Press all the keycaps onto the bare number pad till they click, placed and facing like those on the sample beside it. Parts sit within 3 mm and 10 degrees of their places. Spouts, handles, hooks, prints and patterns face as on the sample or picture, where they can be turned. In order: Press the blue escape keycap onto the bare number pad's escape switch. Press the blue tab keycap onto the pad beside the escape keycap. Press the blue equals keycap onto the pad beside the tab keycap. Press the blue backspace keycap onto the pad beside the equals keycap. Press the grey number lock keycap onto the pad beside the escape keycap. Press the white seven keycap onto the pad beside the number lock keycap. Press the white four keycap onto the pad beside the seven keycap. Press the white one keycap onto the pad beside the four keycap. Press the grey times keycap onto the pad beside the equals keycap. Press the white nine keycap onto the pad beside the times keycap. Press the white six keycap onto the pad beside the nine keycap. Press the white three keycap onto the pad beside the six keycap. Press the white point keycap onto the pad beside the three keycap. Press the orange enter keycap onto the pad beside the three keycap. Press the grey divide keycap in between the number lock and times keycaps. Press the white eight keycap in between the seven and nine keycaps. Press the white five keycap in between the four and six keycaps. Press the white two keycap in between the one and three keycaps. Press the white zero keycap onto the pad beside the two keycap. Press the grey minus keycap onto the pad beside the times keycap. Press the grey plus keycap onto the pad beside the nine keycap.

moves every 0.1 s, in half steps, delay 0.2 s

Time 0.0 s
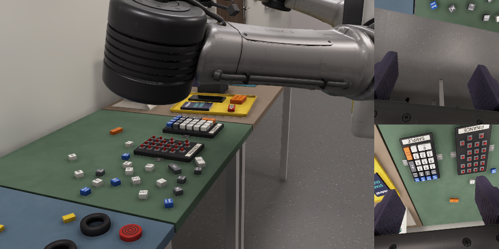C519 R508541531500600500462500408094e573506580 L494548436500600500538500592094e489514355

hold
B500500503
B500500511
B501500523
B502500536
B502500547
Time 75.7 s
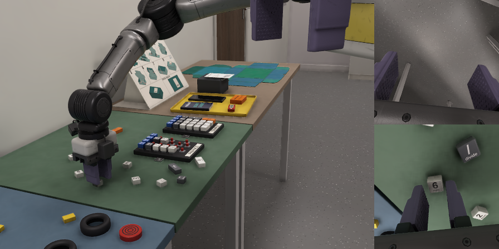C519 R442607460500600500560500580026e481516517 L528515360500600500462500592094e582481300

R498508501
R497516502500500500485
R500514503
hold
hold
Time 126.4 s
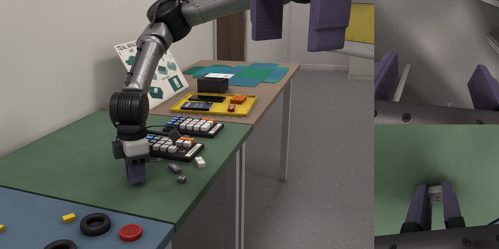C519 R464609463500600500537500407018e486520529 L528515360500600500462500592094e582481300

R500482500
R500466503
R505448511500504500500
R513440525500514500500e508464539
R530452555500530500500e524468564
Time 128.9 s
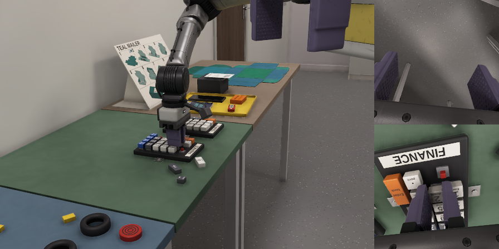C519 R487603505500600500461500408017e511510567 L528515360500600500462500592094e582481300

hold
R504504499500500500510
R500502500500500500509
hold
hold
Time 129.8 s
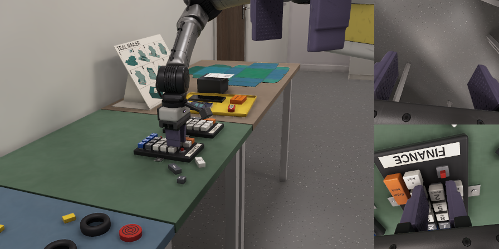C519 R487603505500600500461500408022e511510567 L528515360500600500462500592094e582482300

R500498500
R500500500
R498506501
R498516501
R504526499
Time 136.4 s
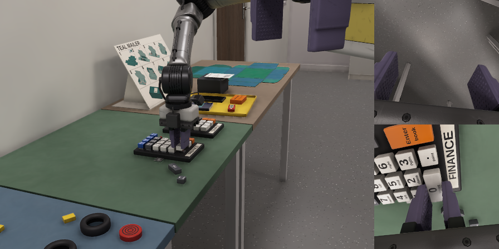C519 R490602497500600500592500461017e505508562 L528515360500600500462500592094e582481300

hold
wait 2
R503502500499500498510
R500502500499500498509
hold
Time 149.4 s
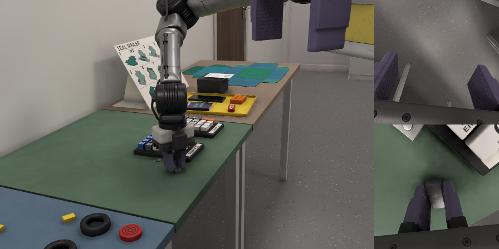C519 R487609478500600500589500546021e492514544 L528515360500600500462500592094e582482300

R500496500
R500482500500500500493e498486501
R498466501500498500500
R499448508500494500500
R497442524500488500500
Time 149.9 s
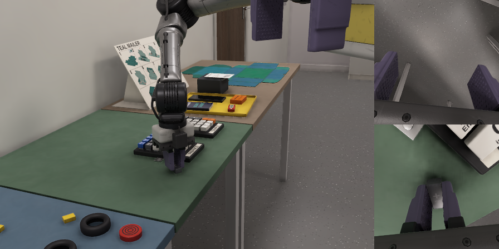C519 R487607478500600500589500546017e492513544 L528515360500600500462500592094e582481300

R495456555500474500500
R493478586500460500500
R491494607500450500500e572488584
R491502617502444499500
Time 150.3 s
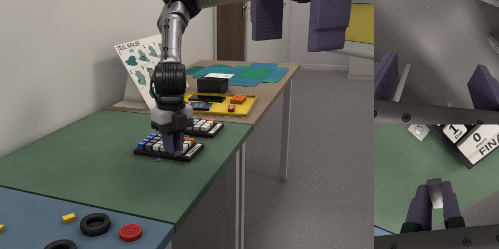C519 R486597484499600500584500555017e496507552 L528515360500600500462500592094e582481300

R491508617502444499500
R489510609500448500500
R491510583500460500500
R496508552500474500500
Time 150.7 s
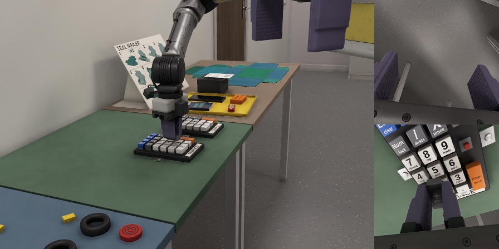C519 R485597504500600500561500579017e511504568 L528515360500600500462500592094e582481300

R497504524500486500500
hold
hold
hold
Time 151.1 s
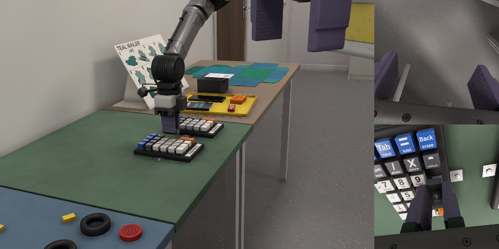C519 R483598519500600500539500592017e519502574 L528515360500600500462500592094e582481300

R502504496
R505508497
R503512498
R502516499
R500520500
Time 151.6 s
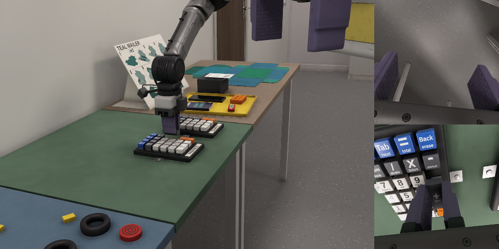C519 R484599519500600500539500592017e518503573 L528515360500600500462500592094e582481300

R502520499
R504514499
R506514498
hold
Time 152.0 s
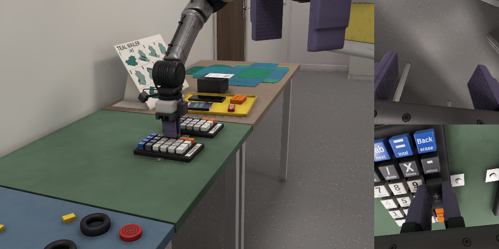C519 R484602519500600500539500592017e517503572 L528515360500600500462500592094e582481300

hold
R503512500
R500510500
R502510499
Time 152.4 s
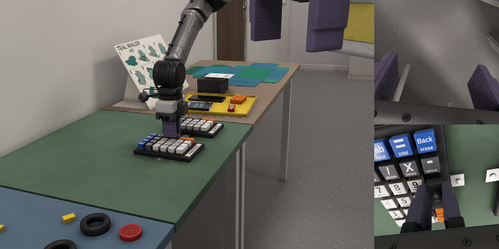C519 R484602519500600500539500592017e517504572 L528516361500600500462500592094e582481300

R505510497
R506510498
R507510503500500500500
R506510501
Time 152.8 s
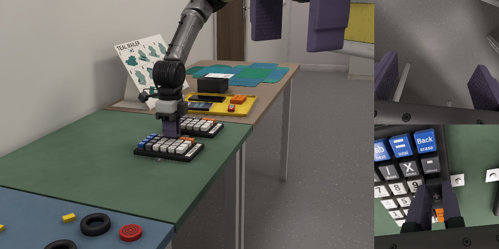C519 R484602519500600500539500592017e517504572 L528516360500600500462500592094e582481300

R504510499
hold
hold
R503504500
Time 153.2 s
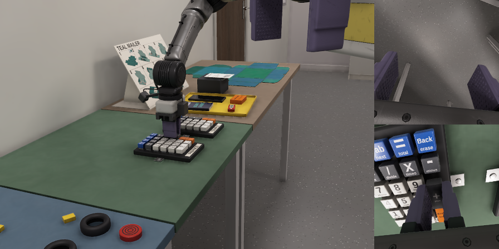C519 R484602519499600500539500592017e517504572 L528515360500600500462500592094e582481300

R500496500
R500484500
R500474500
R501480502
hold
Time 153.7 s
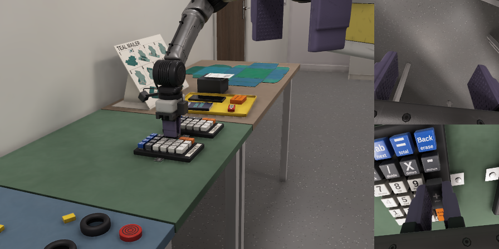C519 R484601519500600500539500592017e518503573 L528515360500600500462500592094e582481300

R499500498
hold
hold
hold
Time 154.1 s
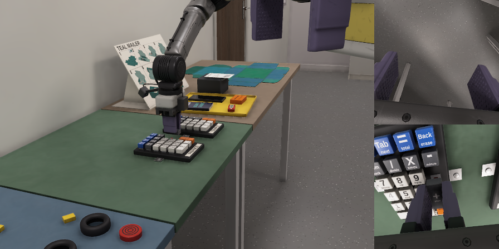C519 R484598519500600500539500592017e519503574 L528515360500600500462500592094e582481300

R497504502
R494506505
R494512505
R497518502
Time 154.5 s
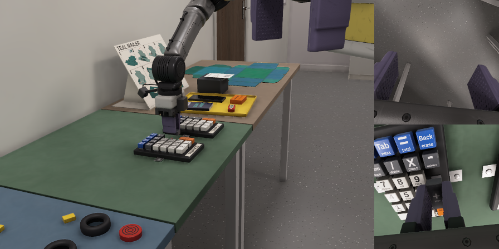C519 R484599519500600500539500592017e519503574 L528515360500600500462500592094e582481300

R500520500
R502520499
R504514499
R506508498
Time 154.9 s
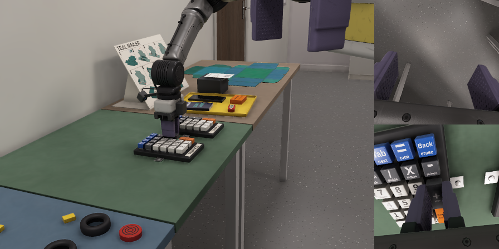C519 R483602520500600500539500592017e517504572 L528515360500600500462500592094e582481300

hold
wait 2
R502504499502500499510
R500502500502500499509
hold
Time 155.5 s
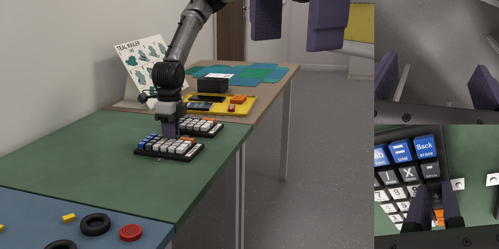C519 R483603520499600500539501592017e517504572 L528515360500600500462500592094e582481300

R498500501
R500494500
R499490496
R500490497
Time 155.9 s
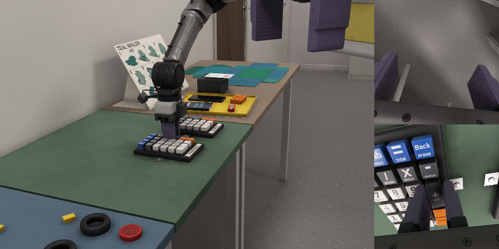C519 R483603520500600500539500592026e517504572 L528516360500600500462500592094e582481300

R503494500
hold
hold
hold
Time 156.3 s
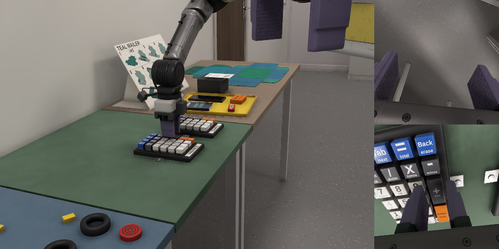C519 R483602519500600500539500592026e517504573 L528515360500600500462500592094e582481300

R500500500500500500481
hold
hold
hold
hold
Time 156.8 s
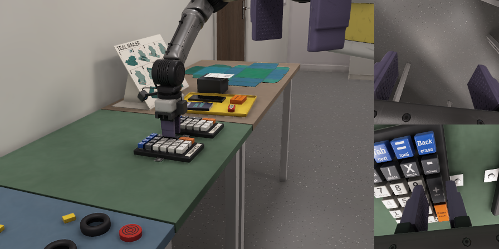C519 R483601519500600500539500592026e517504573 L528515360500600500462500592094e582481300

hold
hold
hold
R500504500
R500512500
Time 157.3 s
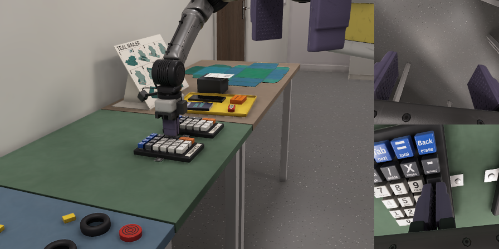C519 R483601519500600500539500592005e517504573 L528515360500600500462500592094e582481300

R503522500
R506530498
R509530499
R510530497
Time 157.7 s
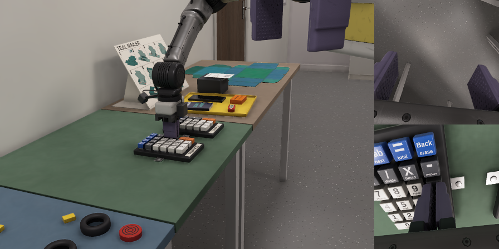C519 R483603519500600500539500592005e517504572 L528515360500600500462500592094e582481300

hold
hold
hold
R504514499
R500496500
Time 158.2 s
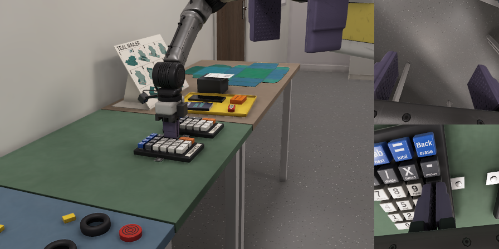C519 R483603519499600500539500592005e516504572 L527516361500600500462500592094e582481300

R500480500
R498462501500500500540
R501440502500500500540
R508424497498500501540
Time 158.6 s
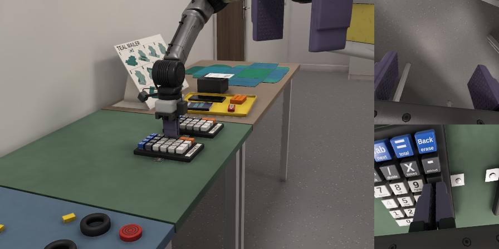C519 R484601519500600500539500592005e518504573 L528515360500600500462500592094e582481300

R524424493500500500540
R539436489500500500540
R549462487500500500540
R552486487500500500540
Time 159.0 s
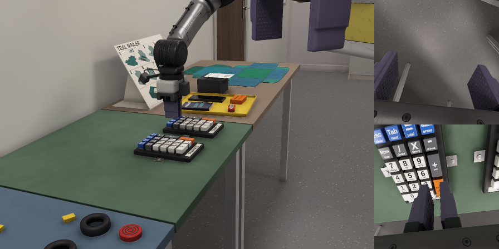C519 R487586518500600500539500592017e525501577 L528515360500600500462500592094e582481300

R542498490499500498540
R526500491499500498540
R512500496500500500540
R504502499500500500537
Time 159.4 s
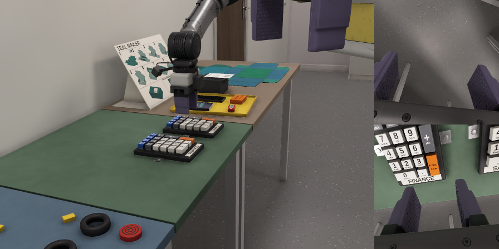C519 R495583516499600500539500592049e530500580 L528515360500600500462500592094e582481300

R500502500
hold
hold
hold
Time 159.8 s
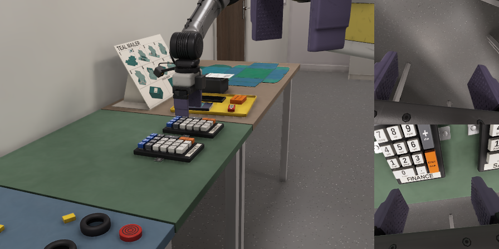C519 R497583516500600500539500592089e531500580 L528515360500600500462500592094e582481300

hold
hold
hold
hold
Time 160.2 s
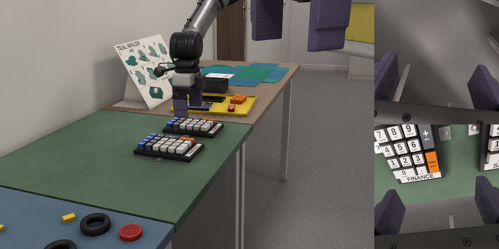C519 R497583516500600500539500592094e531500580 L528515360500600500462500592094e582481300

hold
hold
hold
hold
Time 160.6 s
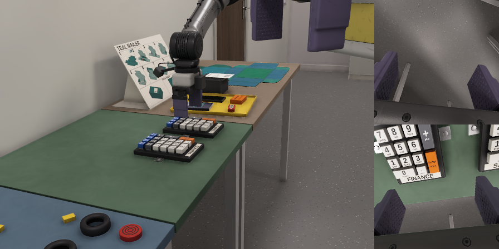C519 R497583516500600500539500592094e531500580 L528515360500600500462500592094e582481300

done
